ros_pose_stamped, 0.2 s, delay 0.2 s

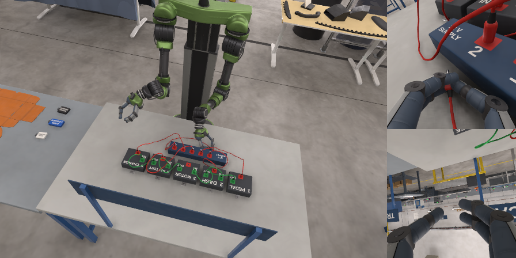R 680 -270 277, 92 -21 -34, 25 97 6, 23, tips 0 -21 146, 12 20 147, -12 19 147. L 566 219 18, 39 70 -60, 70 -65 -29, 0, tips 0 7 143, 12 2 142, -12 -14 147. Base. Camera 1401 190 1203, -63 -7 -78, -21 97 8
right_pose: {position: {x: 0.6802, y: -0.2703, z: 0.2773}, orientation: {x: 0.120, y: 0.810, z: -0.046, w: 0.572}}
right_gripper: {position: 0.0231}
right_thumb: {thumb_x: 0.0000, thumb_y: -0.0206, thumb_z: 0.1455}
right_index: {index_x: 0.0115, index_y: 0.0197, index_z: 0.1470}
right_middle: {middle_x: -0.0115, middle_y: 0.0194, middle_z: 0.1466}
left_pose: {position: {x: 0.5661, y: 0.2194, z: 0.0183}, orientation: {x: -0.843, y: -0.301, z: -0.338, w: 0.293}}
left_gripper: {position: 0.0000}
left_thumb: {thumb_x: 0.0000, thumb_y: 0.0072, thumb_z: 0.1427}
left_index: {index_x: 0.0115, index_y: 0.0018, index_z: 0.1417}
left_middle: {middle_x: -0.0115, middle_y: -0.0144, middle_z: 0.1467}
base: {forward: 0.0000, left: 0.0000, turn_left: 0.000}

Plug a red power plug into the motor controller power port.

right_pose: {position: {x: 0.6802, y: -0.2704, z: 0.2773}, orientation: {x: 0.120, y: 0.810, z: -0.047, w: 0.572}}
right_gripper: {position: 0.0232}
right_thumb: {thumb_x: 0.0000, thumb_y: -0.0213, thumb_z: 0.1453}
right_index: {index_x: 0.0115, index_y: 0.0196, index_z: 0.1470}
right_middle: {middle_x: -0.0115, middle_y: 0.0196, middle_z: 0.1464}
left_pose: {position: {x: 0.5658, y: 0.2199, z: 0.0232}, orientation: {x: -0.841, y: -0.304, z: -0.343, w: 0.288}}
left_thumb: {thumb_x: 0.0000, thumb_y: -0.0116, thumb_z: 0.1329}
left_index: {index_x: 0.0115, index_y: 0.0115, index_z: 0.1364}
left_middle: {middle_x: -0.0115, middle_y: 0.0112, middle_z: 0.1347}
